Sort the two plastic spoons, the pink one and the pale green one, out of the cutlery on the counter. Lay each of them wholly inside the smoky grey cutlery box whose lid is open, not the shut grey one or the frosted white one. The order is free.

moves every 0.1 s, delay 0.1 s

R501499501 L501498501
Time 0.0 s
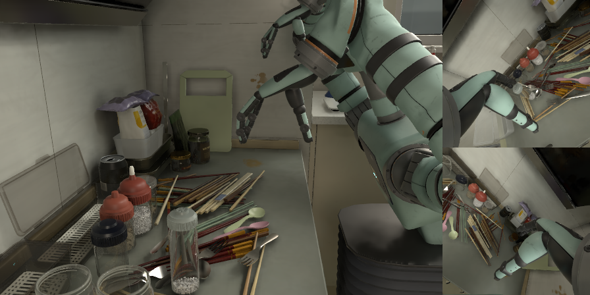C517 R541514487500600500401500515080t513490603i518589604m503590605e569503550 L523539394500600500599500485081t513510603i518411604m503410605e582542346

Lm500501500
Li498500500m500516499
R502498501 Li497500500m500537488
L502498501i496500500m501548468
Li497500500m502538463
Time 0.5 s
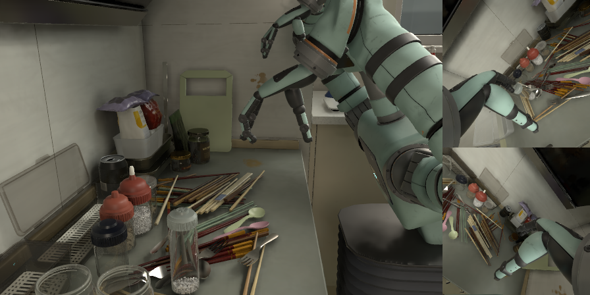C517 R541514487500600500401500515080t513490603i518589604m503590605e569503550 L523539394500600500599500486070t513510603i515411604m504445595e582542346

Li498500500m502518471
hold
Lm500502494
Lm500500496
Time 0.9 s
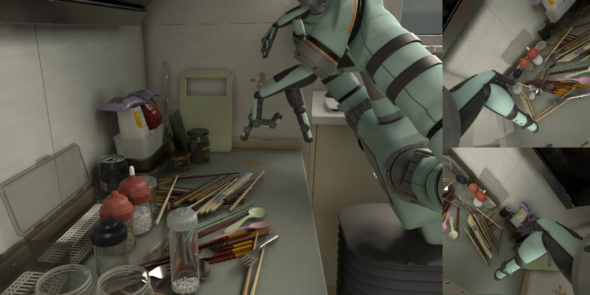C517 R541514487500600500401500515080t513490603i518589604m503590605e569503550 L523539394500600500599500486061t513511603i513411604m505463566e582542346

Lm500500497
L501499501
L501500502500501500500
L501502502500502500500
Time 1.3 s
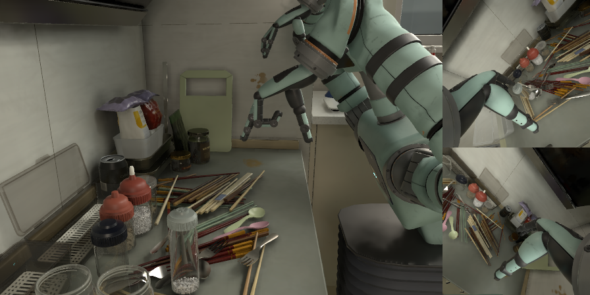C517 R541514487500600500401500515080t513490603i518589604m503590605e569503550 L523540394500600500599500485061t513511603i513411604m505463563e583543346

L500503503500503499500e497503500
L500504504500504499500e495505500
L499506504500505499500e497505499
L499508504500506499500e498504499
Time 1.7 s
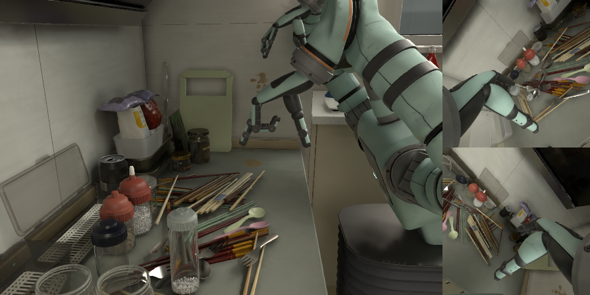C517 R541514487501600500401501515080t513490603i518589604m503590605e569503550 L522542395501600500598499480061t513511603i513411604m505463563e582544346

L499509506500506499500e497505499
L499510507501507499500e495507499
L497510508501508499500e494508499
L496511509501509499500e493507500
